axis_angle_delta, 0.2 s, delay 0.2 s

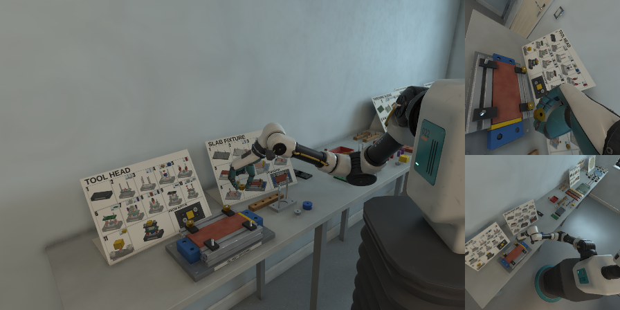R 478 -394 184, 7 -11 -99, 99 11 6, 19, tips 15 28 124, 23 63 126, 6 62 125, -10 43 56, -22 42 50. Base. Camera 360 577 664, 14 -93 -35, -99 -13 -4

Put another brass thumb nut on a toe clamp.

position: -0.1 0.0 0.0; rotation: 0.69 0.40 -0.60 0.1; gripper: 0.5; thumb: 0.2 1.5 -0.4; index: -0.1 -0.8 -0.2; middle: -0.1 -0.6 -0.2; ring: 0.0 0.0 0.0; little: 0.1 -0.1 0.1
base: -6.8 4.7 -0.2
